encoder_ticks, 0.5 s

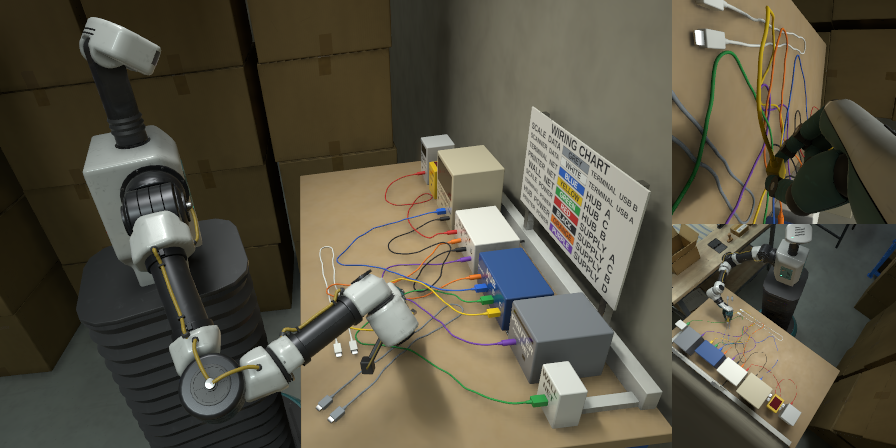R joints 0 58 109 103 -62 -116, 449 -306 924, 68 22 -69, -31 95 0, 4, tips 16 34 124, 17 60 126, 7 45 62, -10 43 56, -22 42 51. Torso joints 370. Base. Camera 116 -989 1658, 24 81 -53, 93 -34 -10
2049,2704,3289,3219,1339,730,4,16,34,124,17,60,126,7,45,62,-10,43,56,-22,42,51,370,0,0,2048

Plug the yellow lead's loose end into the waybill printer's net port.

2178,2649,3115,3074,1381,857,0,20,65,111,22,28,111,7,45,62,-11,44,55,-21,41,51,370,0,0,2048
